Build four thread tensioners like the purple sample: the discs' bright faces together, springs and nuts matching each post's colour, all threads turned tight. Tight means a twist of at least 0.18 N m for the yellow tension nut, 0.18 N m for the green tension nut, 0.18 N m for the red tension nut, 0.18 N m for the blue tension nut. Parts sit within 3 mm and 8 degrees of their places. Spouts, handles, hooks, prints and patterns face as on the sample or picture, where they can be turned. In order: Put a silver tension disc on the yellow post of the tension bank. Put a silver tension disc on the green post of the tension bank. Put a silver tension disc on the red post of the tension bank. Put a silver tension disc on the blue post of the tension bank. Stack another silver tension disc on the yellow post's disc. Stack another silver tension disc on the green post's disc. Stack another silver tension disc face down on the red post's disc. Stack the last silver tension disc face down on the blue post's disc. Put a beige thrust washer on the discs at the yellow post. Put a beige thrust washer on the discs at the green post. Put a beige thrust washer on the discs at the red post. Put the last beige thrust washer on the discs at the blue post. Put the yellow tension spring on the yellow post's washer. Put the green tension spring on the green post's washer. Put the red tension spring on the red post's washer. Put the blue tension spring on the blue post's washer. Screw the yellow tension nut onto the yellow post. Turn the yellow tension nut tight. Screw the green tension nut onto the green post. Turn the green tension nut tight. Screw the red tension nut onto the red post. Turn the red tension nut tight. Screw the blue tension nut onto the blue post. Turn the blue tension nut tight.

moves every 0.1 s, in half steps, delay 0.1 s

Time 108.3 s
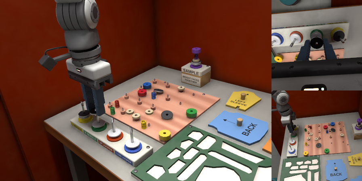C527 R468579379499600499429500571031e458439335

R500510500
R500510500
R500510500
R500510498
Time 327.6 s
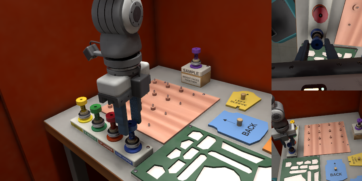C527 R490576357499600500538500592036e470434322

R500498500500390498500
R500500500500390500500
R500500500500390500500
R500500500500390500500
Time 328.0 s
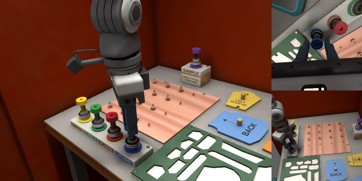C527 R490576357499600500458500591036e470434322

R500500500500390500500
R500500500500392500500
R500500500500392498500
R500500500500390498500
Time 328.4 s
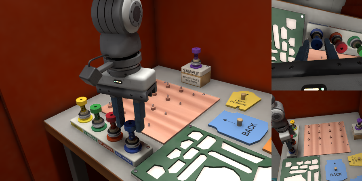C527 R490576357499600500405500530036e469434322

R500498500500390500500
R500498500500390500500
R500500500500390500500
R500500500500390500500
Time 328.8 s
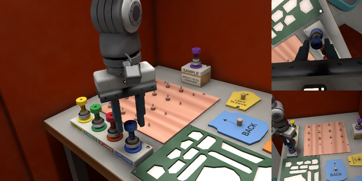C527 R490576357500600500414500450036e469434322

R500500500500392500500
R500500500500392498500
R500500500500390498500
R500500500500390500500
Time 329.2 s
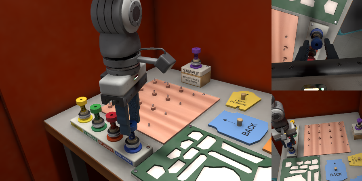C527 R490576357500600500479500402036e469434322

R500500500500390500500
R500500500500390500500
R500500500500398500500
R500498500500436500500
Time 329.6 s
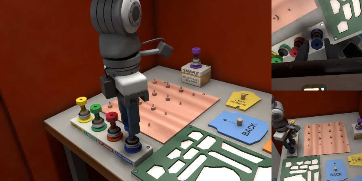C527 R490576357500600500557500418036e470434322

hold
hold
R500500500500500500481
hold
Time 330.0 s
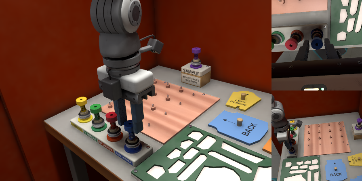C527 R490576357500600500572500430036e469434322

hold
hold
R500500500
hold
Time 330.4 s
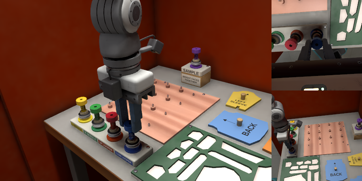C527 R490576357500600500572500430027e469434322

R500500500502508500500
R500500500502546500500
R500500500500588502500
R500500500500606502500
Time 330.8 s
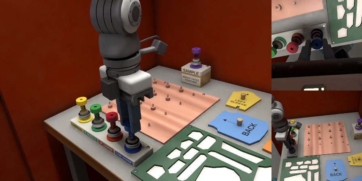C527 R490576357500600500544500410027e469434322

R500500500500610500500
R500500500500610500500
R500500500500610500500
R500500500500610500500
